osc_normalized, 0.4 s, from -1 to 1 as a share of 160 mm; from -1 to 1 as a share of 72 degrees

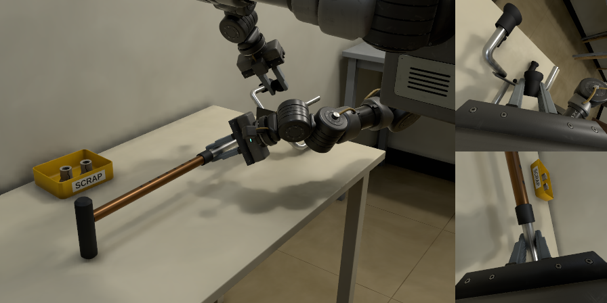R 518 224 74, 75 46 -47, 50 8 86, 18. L 535 -17 176, -19 -51 -84, -78 -43 45, 26. Base. Camera -341 1004 607, 66 -63 -42, -69 -72 0

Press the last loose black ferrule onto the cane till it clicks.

[0.000, 0.000, 0.000, 0.000, 0.000, 0.000, 1.00, -0.190, -0.615, -0.021, -0.114, -0.162, -0.149, 0.98, 0.000, 0.000, 0.000]
